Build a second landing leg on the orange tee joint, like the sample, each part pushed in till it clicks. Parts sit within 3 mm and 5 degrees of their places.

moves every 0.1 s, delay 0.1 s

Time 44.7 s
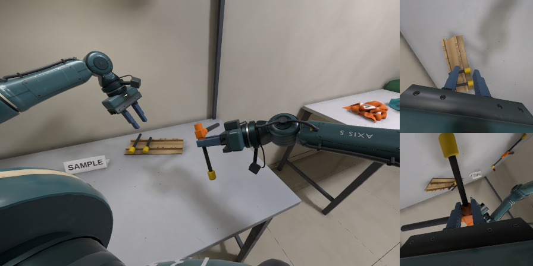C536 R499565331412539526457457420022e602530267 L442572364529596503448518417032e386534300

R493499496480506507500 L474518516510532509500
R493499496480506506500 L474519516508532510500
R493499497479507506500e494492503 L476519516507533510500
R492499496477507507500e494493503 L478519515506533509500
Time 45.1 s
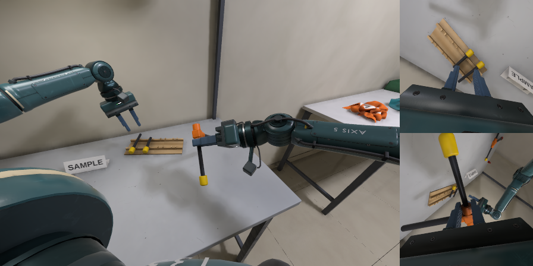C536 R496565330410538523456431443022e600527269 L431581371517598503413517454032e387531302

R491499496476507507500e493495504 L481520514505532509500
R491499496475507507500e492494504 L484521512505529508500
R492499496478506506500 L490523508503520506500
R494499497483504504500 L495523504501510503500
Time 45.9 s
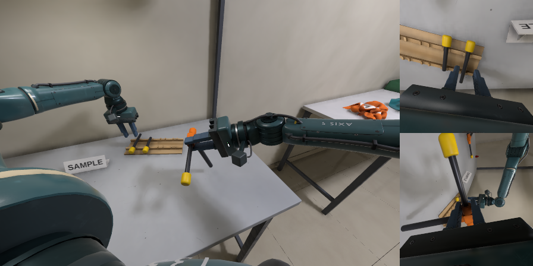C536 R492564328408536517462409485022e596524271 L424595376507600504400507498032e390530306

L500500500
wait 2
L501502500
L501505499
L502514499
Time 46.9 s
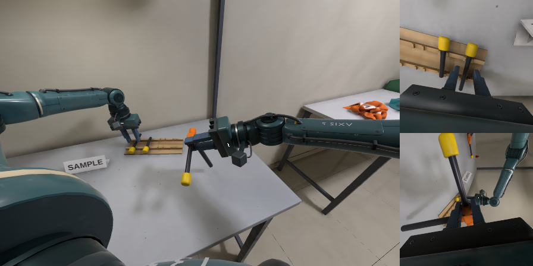C536 R492565328408536517462409485022e596524271 L425605376507600504400507498032e392530308

L500507500500500500500
L500502501
hold
R500500500
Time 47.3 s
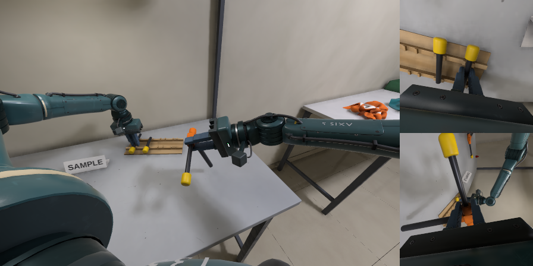C536 R492564328408536517462409485022e596524271 L425608376507600505400507498010e392530308

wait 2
L500498500
L500494500
L501482500e496501495
L504469501500499500500e496501495
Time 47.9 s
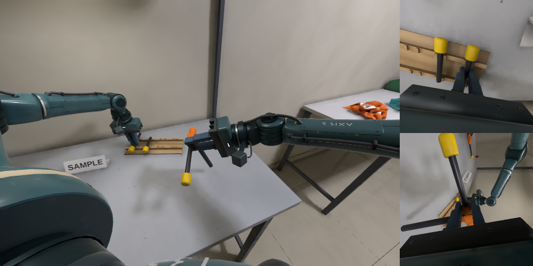C536 R492565328408536517462409485022e596524271 L425606376507600504400507498010e392530308

R500500500500501500500 L513459502500495499500e501491499
R500500500 L524456505499489498500e509481506
L533463507498479496500
L537475507497470494500
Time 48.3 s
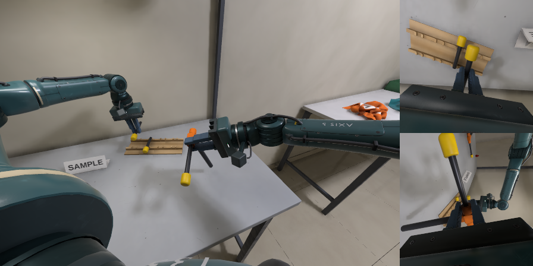C536 R492565328408536518461409485022e596524271 L435587378509599505403510480010e394525309

L537483506496466493500
L537486506496464493500
L536487505495464493500
L535488503495464493500
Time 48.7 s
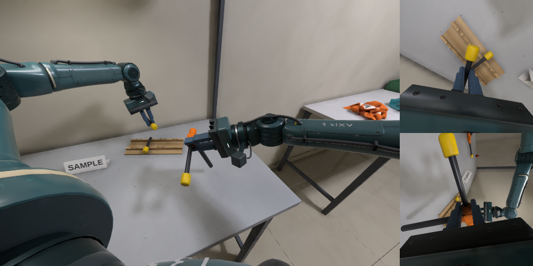C536 R492565328408536518461409485022e596524271 L451580381516599506428516432010e402517314

L533488502494464492500
L532488501493464492500
L531488500492463492500
L531488499491463492500
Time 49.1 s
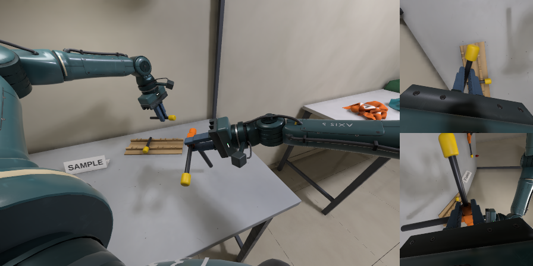C536 R492565328408536518461409485022e596524271 L465575381523597507477512404010e409512317

L530487497491464492500
L529487496490464492500
L527487494489464492500
L526487493489464492500
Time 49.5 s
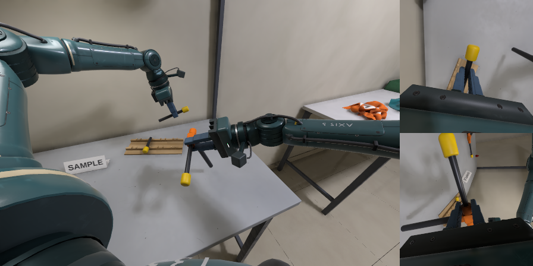C536 R492565328408536518461409485022e596524271 L478569379530595507532497405010e414507318

L525486492488464491500
L524487491487464491500
L523487490487464491500e505492497
L523488488486465492500e503493497
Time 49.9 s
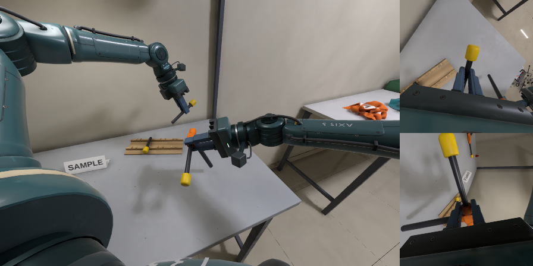C536 R492565328408536518461409485022e596524271 L489563375538592509575476438010e417502316

L520489485485466491500e499497497
L517491482486468492500e495497495
L511496477490478494500e492495492
L506500475495489497500
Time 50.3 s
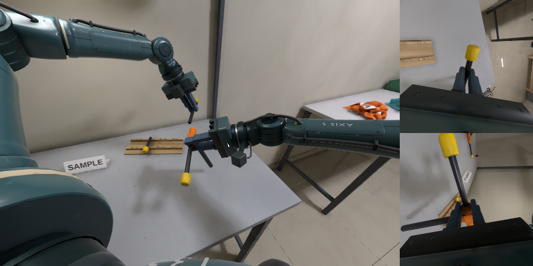C536 R492565328408536518461409485022e596524271 L496560367543590510589459482010e416499314

L502502482498496499500
L500501492
L499501498499500500500
hold
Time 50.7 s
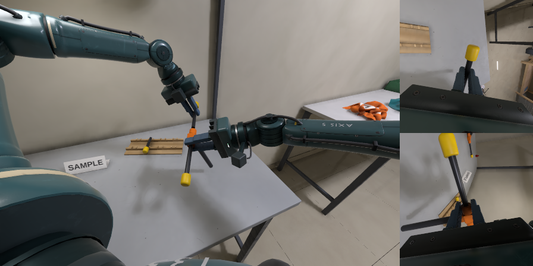C536 R492565328408536518461409485022e596524271 L497561362544589510590458486010e414499312

hold
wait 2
L501500496500501500500
L502501492500502500500
L501501493
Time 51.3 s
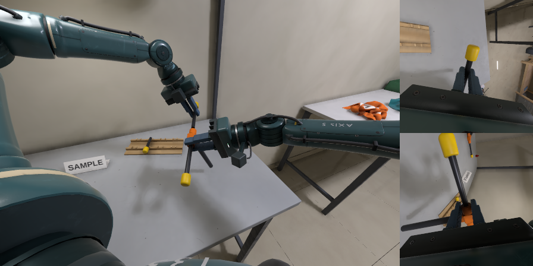C536 R492565328408536518461409485022e596524271 L497561361544589509589458485010e414499312

L500501495
L500501495
L500501494
L499501494
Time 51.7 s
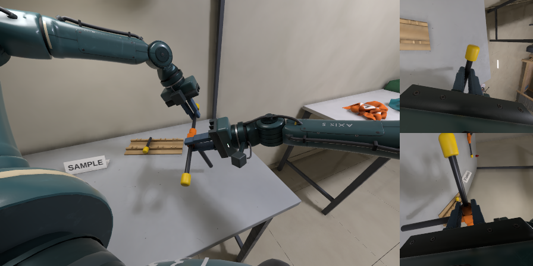C536 R492565328408536518461409485022e596524271 L497561359544589509589458485010e413498311

L499501495
L500501496
hold
L500500500
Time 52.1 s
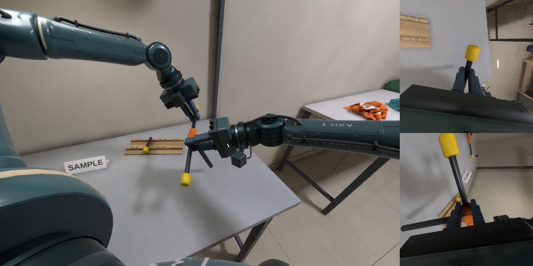C536 R492565328408536518461409485022e596524271 L497562357544589509589458485010e412498310

hold
hold
L500500498
L500501495
R501499503500501500500 L499502493499500500500
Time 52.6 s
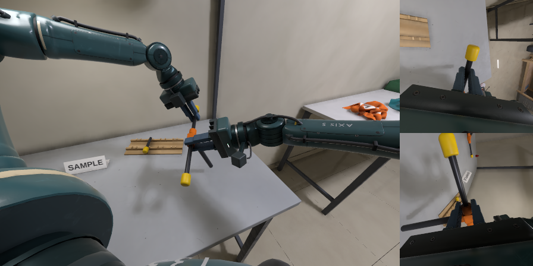C536 R492565328408536518461409485022e596524271 L497562356544589509589458485010e412498310

R503498507501502500500 L499503492498501501500
R504497511502504500500 L499504491497501502500
R506496515502506501500 L499506488496502502500
R508495519503507501500 L499507486495502502500
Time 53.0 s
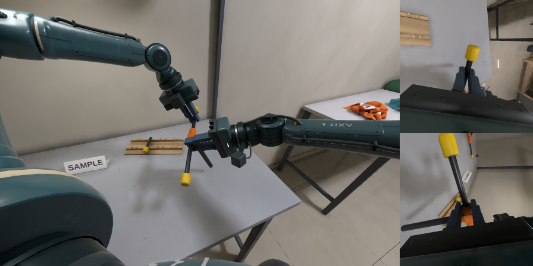C536 R491565328408536518461409485022e596524271 L497562355544590508589458485010e411498310

R509494522503508501500 L499507485494502502500
L499507484
L499507484
R506495516502506500500 L499505488496502502500
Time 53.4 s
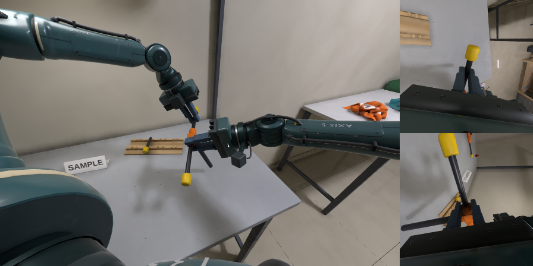C536 R492565328408536518462409485022e596525271 L497562355544590508590458486010e411498310

R504497510501504500500 L500503492498502501500
R502498504501502500500 L500501496499502500500
R500499500500500500500 L500499499501501500500
R499500497499498501500 L500498501
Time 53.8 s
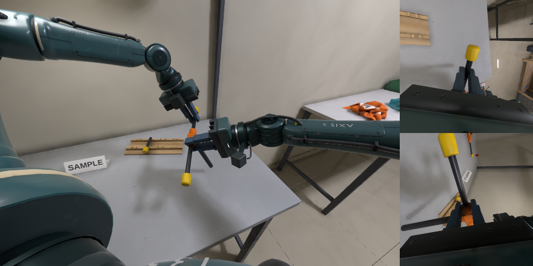C536 R492565328409536518461409485022e596524271 L497562355544589509589458485010e411498310

R498501496 L501498502502500500500
R499501496499498500500 L501498503502501499500
hold
R498501496
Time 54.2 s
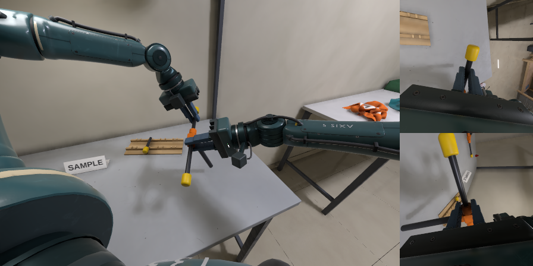C536 R492565328408536518462409485022e596525271 L497562355544589509589458485010e411498310

hold
L501498503502500500523
hold
hold
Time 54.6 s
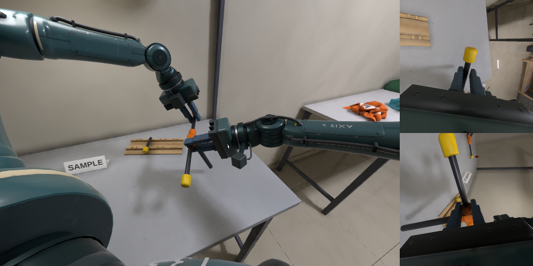C536 R491565326408536516462409485022e596525271 L497562355544589510589458484026e411498310

L500500501500500499500
hold
L499500500500500500500
hold
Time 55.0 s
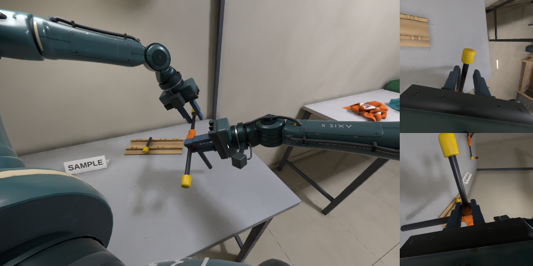C536 R491565327408536516462409485022e596525271 L497562356544589510589457484033e411498310

hold
hold
L499498500500500500506
L497494499
L489484497
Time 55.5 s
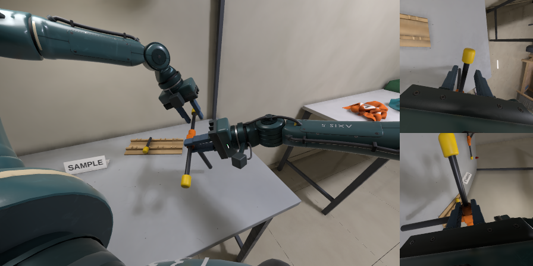C536 R491565327408536516462409485022e596525271 L496561355544589510589457484039e410498309

L479476496
L464478495
L450484494500499501500
R501500499502499499500 L444493493499496502500
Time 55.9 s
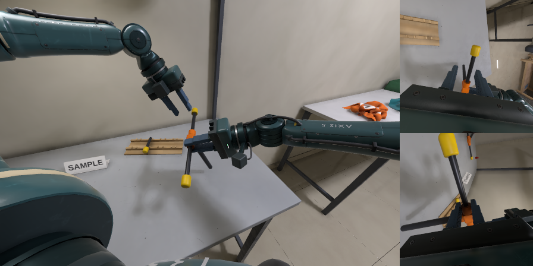C536 R491565327408536516462409485022e596525271 L481551353544589510589457485039e398504301

R502500498505497498500 L444500493497494504500
R504501497506496498500 L447505493497494505500e474535483
R505501497506496498500 L452506494497493505500e478539487
R504500497506497498500 L461506495498494505500e485537494
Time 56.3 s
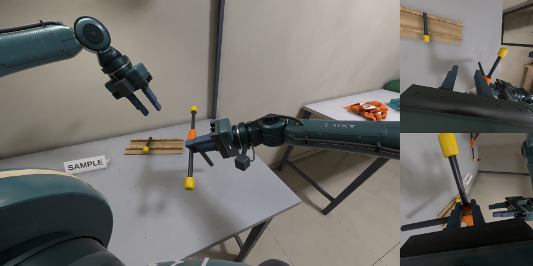C536 R493565325408537514460411476022e597524270 L458552351539592511592462495039e385521294

R503500498505497498500 L470505496498495504500e491530497
R502501499504498498500 L477504497498496503500e494515494
R502500499503498499500 L482504498499497503500e495503491
R502499498503498499500 L484503497499497503500e495496488
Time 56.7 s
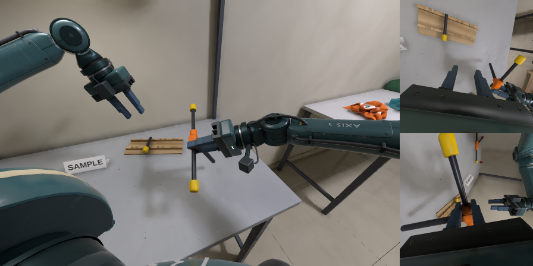C536 R494565325409539514459414469022e598524269 L447554349534593511594466501039e382529291

R502500498503498499500 L485503497499497502500e496490486
R501501499502498499500 L485502498499497502500e496489485
R501500499502498499500 L484502498500497502500
R502500499503499499500 L485503498500497502500
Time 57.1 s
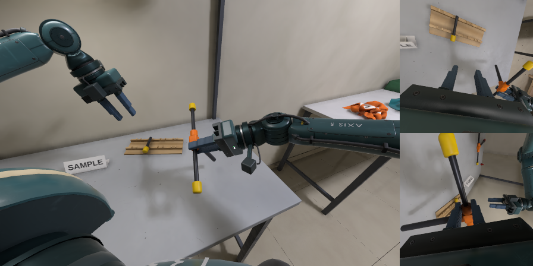C536 R494565324409540512459416465022e598524269 L441555348531594512595468506039e380524285

R502500498503499500500 L487502498499498502500
R501500498503498500500 L488502498499498501500
R501500499502498499500 L488502499500497501500
R502500499503498499500 L486502498500497502500
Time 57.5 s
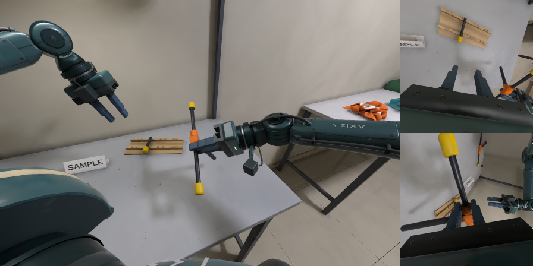C536 R495565323409540512459418460022e599524269 L435556348528595512595470509039e379521280

R503501498504498499500 L481503497499497503500
R504501497506496498500 L470505496499494503500
R506501496509494497500 L455508493498491505500
R508501494512492496500 L443510490498489507500
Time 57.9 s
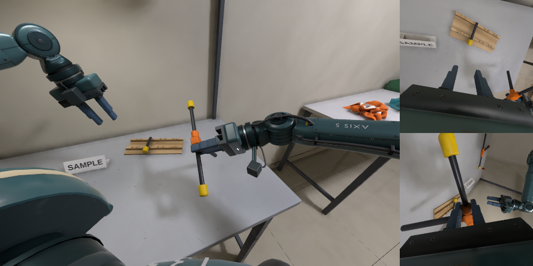C536 R496566322410541511459422452022e600524268 L425557346524596513595474517039e379518274

R509501493514491496500 L438511488499487508500
R509501493514490496500 L437512487499486508500
R509501493514490496500 L436513486499486508500
R509502493515489496500 L436513486500486508500
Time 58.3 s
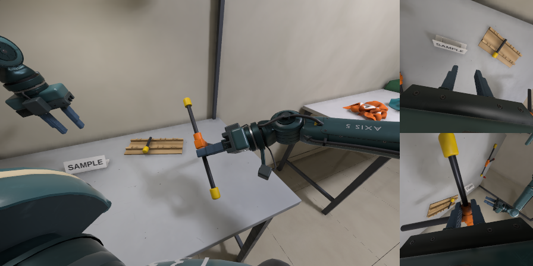C536 R501566319411546507464439429022e603525266 L394563340509599515591486538039e379512258

R510502493515489496500 L436513485500486508500
R510502493515488496500e505498495 L437512484500486508500
R510501492515488496500e505498495 L437513483501486509500
R510501492516488496500 L438513483502486509500
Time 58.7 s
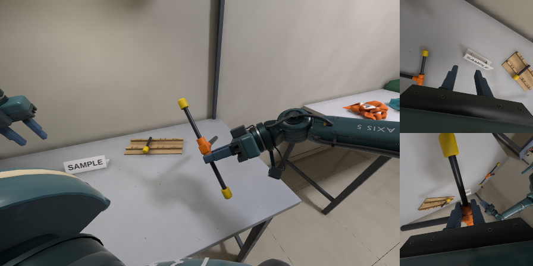C536 R505567316413550502475460412022e606525263 L366569333494599515582496557039e380511250

R511502492516487497500 L439513483502485508500
R511502492516486497500 L439514483503485508500
R511502492516485497500 L439514482503485509500
R512502491517485497500 L440514481504485509500
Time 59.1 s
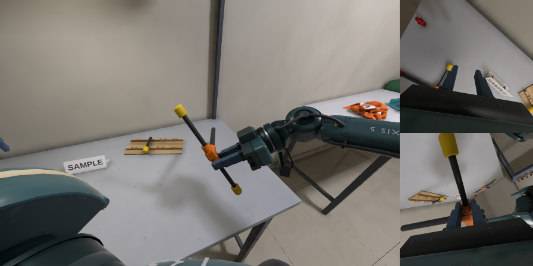C536 R510568312416554497494485401022e608528261 L339575325478596516567503574039e380513248

R513502491517484497500 L442514482505485508500
R513502490518483497500 L443514483505485508500
R514502490519481498500 L445515485506484509500
R515502489520479498500e506504494 L449516486507484509500
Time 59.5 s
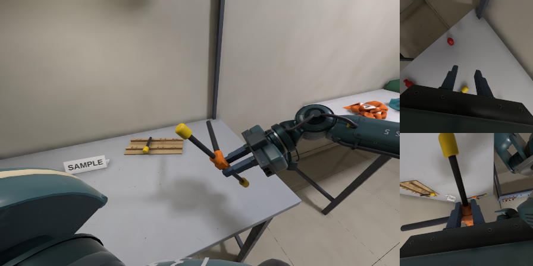C536 R516569308420559492520513403022e612531258 L313582317463591516548504588039e378518249

R516502488521477498500 L454517488507486509500
R515502489520478499500 L462519493506489508500
R512502491516482500500 L474520498504493505500
R509501494511488500500 L486517501
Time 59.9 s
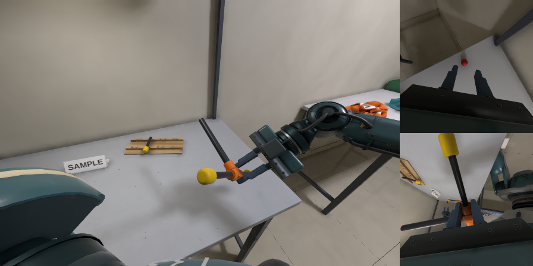C536 R522570304424564486546537419022e614532256 L297589313451586516533501594039e376523252

R504500497506494500500 L494511502
R501500499 L498506502
hold
hold
